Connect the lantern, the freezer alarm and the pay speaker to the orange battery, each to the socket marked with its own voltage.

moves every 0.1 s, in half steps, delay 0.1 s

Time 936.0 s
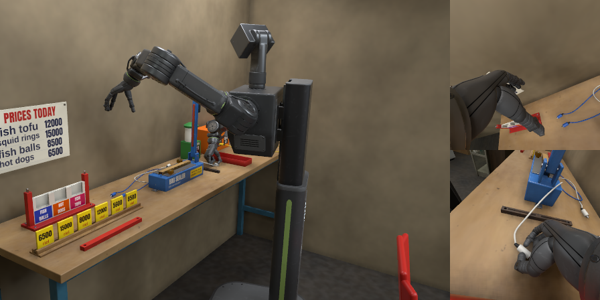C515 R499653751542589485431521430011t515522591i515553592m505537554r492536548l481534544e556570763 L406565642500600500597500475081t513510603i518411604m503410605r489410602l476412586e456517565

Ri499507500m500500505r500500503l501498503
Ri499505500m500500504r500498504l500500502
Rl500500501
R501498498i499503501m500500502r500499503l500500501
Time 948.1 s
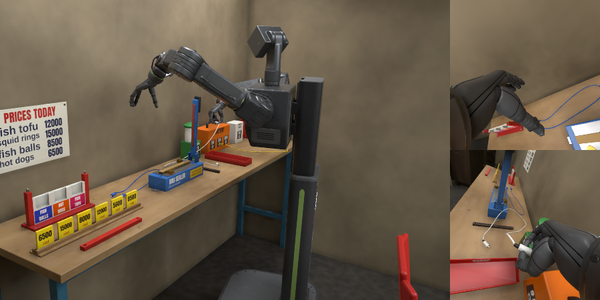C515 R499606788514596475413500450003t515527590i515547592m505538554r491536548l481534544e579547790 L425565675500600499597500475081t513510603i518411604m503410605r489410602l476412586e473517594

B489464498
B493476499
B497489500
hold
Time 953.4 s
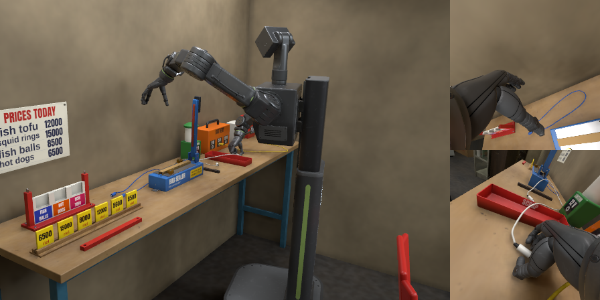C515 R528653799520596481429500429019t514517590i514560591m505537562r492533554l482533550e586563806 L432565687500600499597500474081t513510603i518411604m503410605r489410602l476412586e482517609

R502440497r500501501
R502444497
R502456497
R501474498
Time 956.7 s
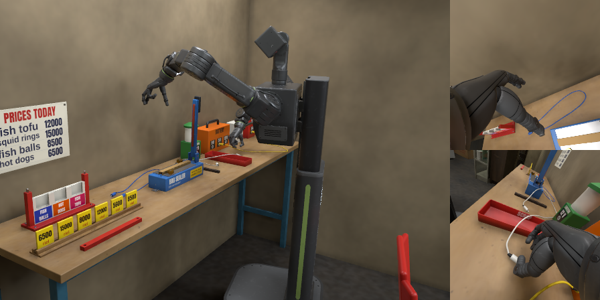C515 R528641799520596481429501429017t514519590i514560591m505537562r492534555l482533550e587553806 L432565687500600500597500474081t513510603i520411604m505410605r492466559l482469556e482517609

R502490498 L500492498t500496501i500507501m500504500r500500499l500499497
R502468500500504502500 L494478501500496500500t500490501i500513501m500510500
R500442502503514503500 L485468507500492500500t500489501i500514501m500512500
R501418504508530507500 L476472513500484500500t500487500i500511500m500512500
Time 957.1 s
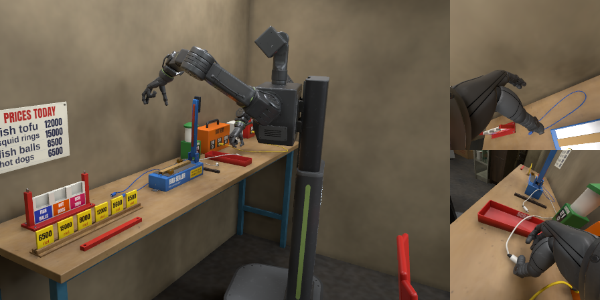C515 R528638799519596481429500430017t514519590i514560591m505537562r492534555l482533550e588549805 L432563688500600499597500475072t513504605i520421606m505417605r492466556l482467550e482517611

R501408506512546510500e546402466 L472482514502482500500t500488500i500511500m500512500
R502406508517560511500e566410455 Lt500488500i500511500m500512500
R500408510519568510500e579426446 Lt500487500i500511500m500512500
R500408510521572510500e576436443 L500498498t500489500i500505500m500511500
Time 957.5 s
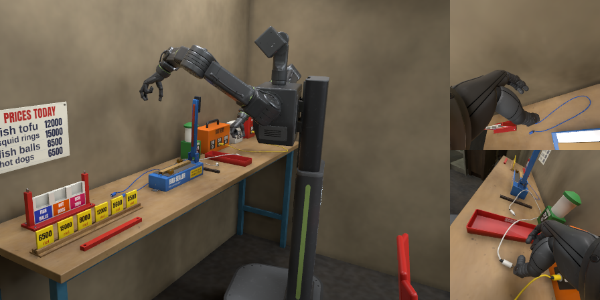C515 R527626801511598484415501447017t514519590i514560591m505537562r492534555l482533550e594537801 L428560690501600500599499483047t513491605i520433606m505430605r492466556l482467550e481516615

R500408508520570508500e562430438 Lt500497500i500505500m500505500
R500410508520566506500e542424438 Lt500497500m500504500
R497418507517556504500e520418439 Lt500495499i500505499m500503499
R497430505515546503500e503424446 Lt500499500i500501500m500501500
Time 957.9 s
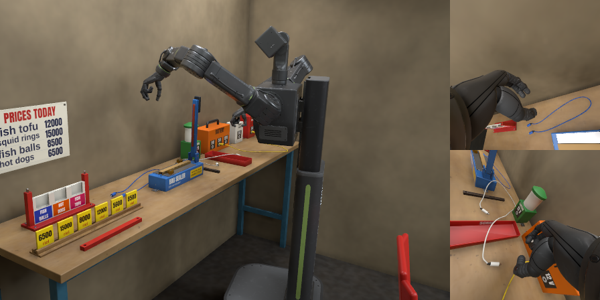C515 R527611803502600493401501485017t514519590i514560591m505537562r492534555l482533550e605524791 L428560690500600500599500484030t513483605i520441606m505440605r492466556l482467550e481516616

R498446502511534502500 Lt500499500
R500468500
hold
hold
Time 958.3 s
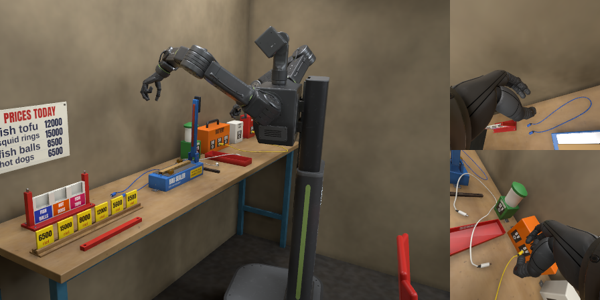C515 R526601804500600500400500508017t514519590i514560591m505537562r492534555l482533550e605513783 L427560690500600500599500484027t513480604i520442606m505441605r492466556l482467550e481516616

hold
hold
R502498498
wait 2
L503498493
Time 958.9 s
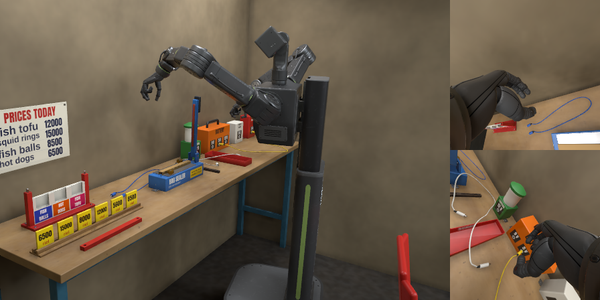C515 R526601804500600500400500508017t514519590i514560591m505537562r492534555l482533550e605513782 L427560690500600500599500484026t513480604i520442606m505441605r492466556l482467550e481516616

hold
hold
hold
hold
B500499499
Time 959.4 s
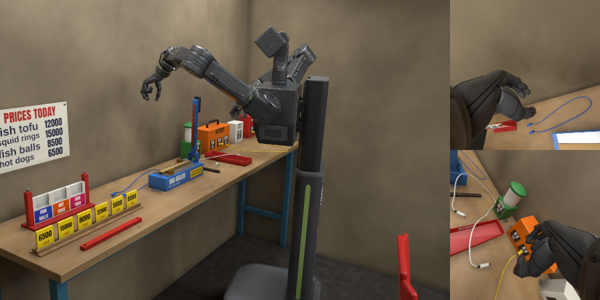C515 R526601804500600500400500508017t514519590i514560591m505537562r492534555l482533550e605513782 L428560690500600500599500484026t513480604i520442606m505441605r492466556l482467550e481516615

B498493497
B494484493
B491473488
B488464484
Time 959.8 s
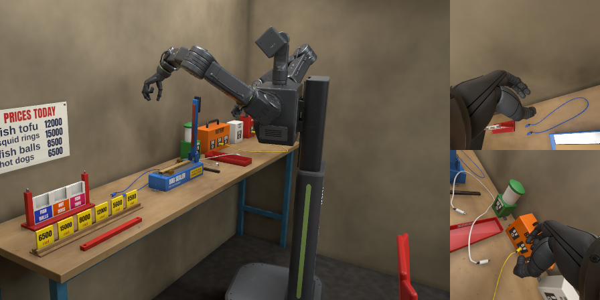C515 R530600807500600501400500510017t514519590i514560591m505537562r492534555l482533550e608513785 L429560694501600501598499482026t513480604i520442606m505441605r492466556l482467550e482516618

B485455480
B482448477
B480443474
B478439473
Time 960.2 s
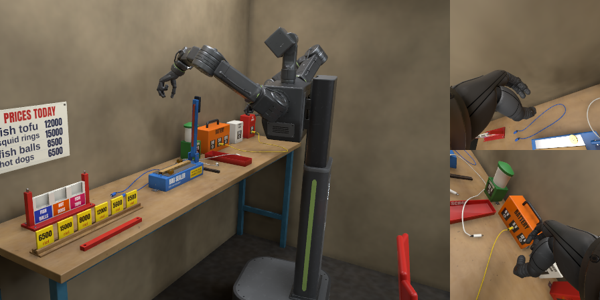C515 R553600831500600500401500517017t514519590i514560591m505537562r492534555l482533550e630513802 L445560725501600500597500475026t513480604i520442606m505441605r492466556l482467550e492516646

B477436471
B477435471
B477436471
B478438472
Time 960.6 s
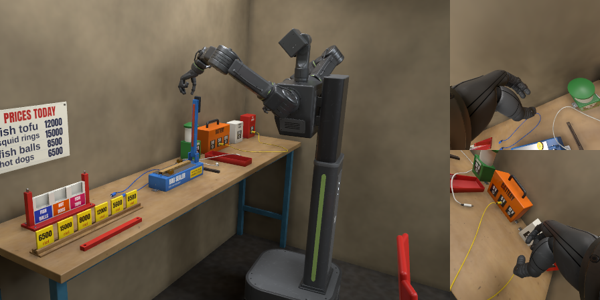C515 R583601855500600500403500525017t514519590i514560591m505537562r492534555l482533550e657513820 L467560759500600500595500468026t513480604i520442606m505441605r492466556l482467550e507516676

B479442473
B481447476
B484454479
B487461483
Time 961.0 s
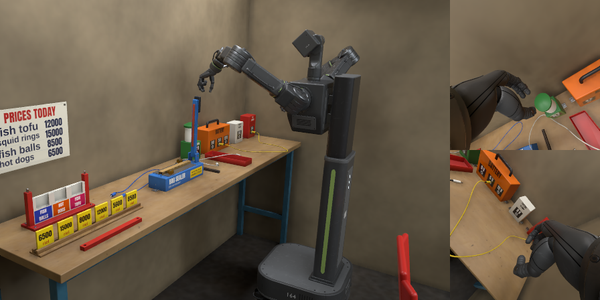C515 R607601872500600500405500531017t514519590i514560591m505537562r492534555l482533550e676513831 L485560783500600500592500462026t513480604i520442606m505441605r492466556l482467550e518516695

B490470487
B493480491
B496490495
hold
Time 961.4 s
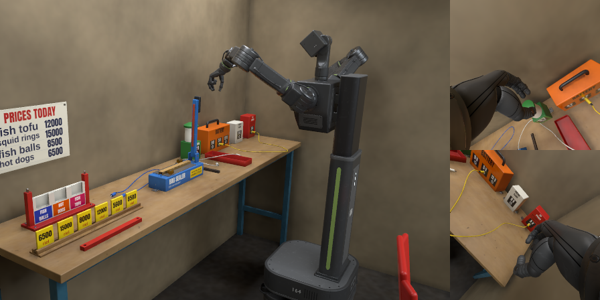C515 R621601881500600500406500534017t514519590i514560591m505537562r492534555l482533550e691512838 L495560796500600500591500458026t513480604i520442606m505441605r492466556l482467550e527516709

hold
hold
hold
hold
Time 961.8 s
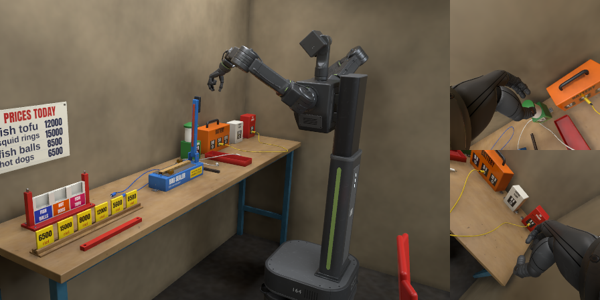C515 R620600880500600500406500534017t514519590i514560591m505537562r492534555l482533550e691513838 L495560795501600500591500458026t513480604i520442606m505441605r492466556l482467550e527516709

hold
hold
hold
L511522494500492500500
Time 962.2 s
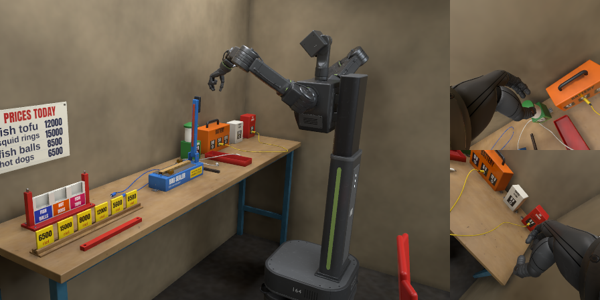C515 R620601880500600500406500534017t514519590i514560591m505537562r492534555l482533550e691513838 L495560796500600500591500458026t513480604i520442606m505441605r492466556l482467550e527516710

L524548494502482499500
L540580495502472499500e508488520
L550602492502464499500e512488532
L558620490502458499500e509494547
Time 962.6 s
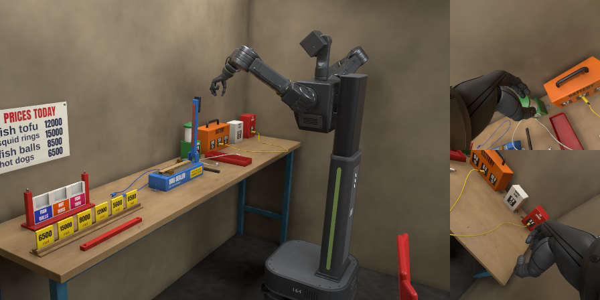C515 R620600880500600500406500534017t514519590i514560591m505537562r492534555l482533550e691513838 L499569795501600501595500468026t513480604i520442606m505441605r492466556l482467550e527516711

L562628488502452499500e501512558
L563632488502450499500e502516573
L564634489503450501500e512514588
L566634488503450501500e514524596
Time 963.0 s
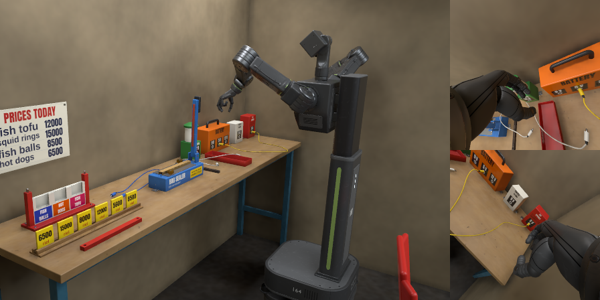C515 R620601880500600500406500534017t514519590i514560591m505537562r492534555l482533550e691513838 L509590794501600502600500494026t513480604i520442606m505441605r492466556l482467550e528516720

L566632488503450501500e510542598
L568632488503448501500e505562597
L566630488503450501500e503576593
L560624489503454501500e503584584
